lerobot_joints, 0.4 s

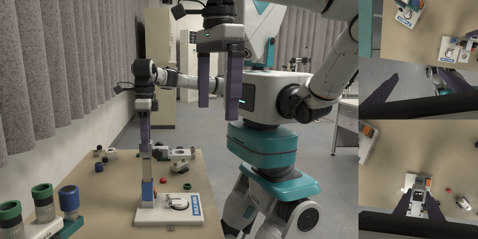R joints 99 5 -83 68 -85 100 82, 502 11 995, 0 0 -100, -30 -96 0, 41. L joints -17 136 38 89 134 -101 27, 400 331 1180, 0 0 -100, 0 -100 0, 128. Torso joints 325. Base. Camera 641 820 1284, -30 -93 -24, -95 30 0
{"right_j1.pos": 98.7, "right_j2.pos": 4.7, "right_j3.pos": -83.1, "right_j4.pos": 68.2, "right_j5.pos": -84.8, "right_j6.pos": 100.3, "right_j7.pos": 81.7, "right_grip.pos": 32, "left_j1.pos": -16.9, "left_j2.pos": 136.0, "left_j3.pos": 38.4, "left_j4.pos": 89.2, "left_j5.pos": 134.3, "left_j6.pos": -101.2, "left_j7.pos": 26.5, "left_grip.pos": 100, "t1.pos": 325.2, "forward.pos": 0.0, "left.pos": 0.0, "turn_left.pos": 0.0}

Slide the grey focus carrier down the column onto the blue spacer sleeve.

{"right_j1.pos": 98.1, "right_j2.pos": 4.9, "right_j3.pos": -83.2, "right_j4.pos": 68.2, "right_j5.pos": -84.7, "right_j6.pos": 100.0, "right_j7.pos": 81.6, "right_grip.pos": 25, "left_j1.pos": -16.9, "left_j2.pos": 135.9, "left_j3.pos": 38.4, "left_j4.pos": 89.3, "left_j5.pos": 134.3, "left_j6.pos": -101.2, "left_j7.pos": 26.6, "left_grip.pos": 100, "t1.pos": 325.3, "forward.pos": -0.1, "left.pos": 0.0, "turn_left.pos": 0.0}
